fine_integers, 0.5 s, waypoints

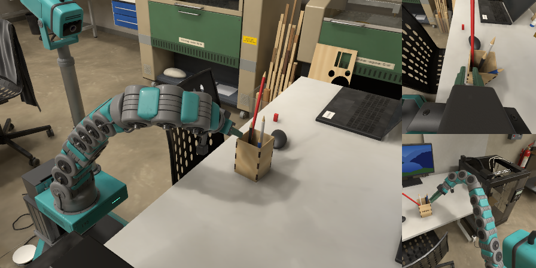R 640 229 897, 5 77 -64, 100 -6 1, 17. Camera 1048 -509 1443, -49 68 -55, 81 59 0
63996,22899,89710,-17565,-16621,-8281,1686

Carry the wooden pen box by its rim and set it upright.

64321,27409,86169,-17637,-16551,-8246,1686
